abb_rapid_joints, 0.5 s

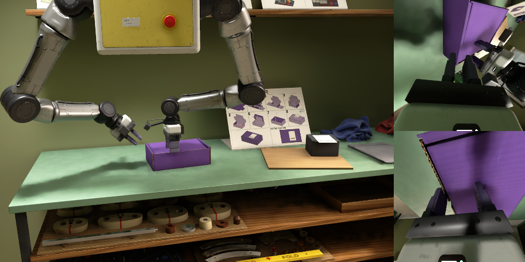R joints 30 24 -87 102 32 -81 -24, 283 -45 85, 0 0 -100, 96 27 0, 59. L joints -7 36 -41 111 52 -44 45, 287 101 122, 18 -69 -71, 18 -68 71, 18. Torso joints 562. Base. Camera -1208 -107 534, 97 -3 -25, -3 -100 -1
T_ROB_R: MoveAbsJ [30.0,23.9,-86.8,102.1,31.7,-81.3,-24.1], vmax, fine, tool0;
T_ROB_R: g_MoveTo 59.5;
T_ROB_L: MoveAbsJ [-6.7,36.1,-41.3,110.7,51.7,-43.7,45.4], vmax, fine, tool0;
T_ROB_L: g_MoveTo 17.9;
Set_torso [561.5];
Set_base [0.0,0.0,0.0];

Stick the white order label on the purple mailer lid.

T_ROB_R: MoveAbsJ [34.3,35.1,-82.0,113.4,34.8,-84.5,-24.2], vmax, fine, tool0;
T_ROB_R: g_MoveTo 30.5;
T_ROB_L: MoveAbsJ [2.2,38.0,-47.9,111.4,51.6,-53.9,36.2], vmax, fine, tool0;
T_ROB_L: g_MoveTo 0.0;
Set_base [-0.1,0.0,0.0];
